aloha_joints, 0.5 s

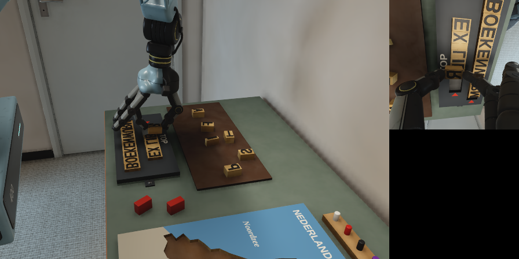R joints -12 39 28 117 -22 35 -118, 497 331 63, -13 1 -99, -98 13 13, 36, tips 0 -32 176, 30 112 168, 0 28 178, -30 107 170. Torso joints 495. Camera 285 -516 536, 32 81 -50, 93 -37 1
[-0.213, 0.680, 0.484, 2.047, -0.380, 0.607, -2.063, 0.24, 0.000, -0.032, 0.176, 0.030, 0.112, 0.168, 0.000, 0.028, 0.178, -0.030, 0.107, 0.170, 0.495]

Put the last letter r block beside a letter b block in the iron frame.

[-0.258, 0.707, 0.487, 2.022, -0.378, 0.603, -2.024, 0.14, 0.000, -0.028, 0.175, 0.030, 0.114, 0.166, 0.000, 0.023, 0.176, -0.030, 0.107, 0.170, 0.495]
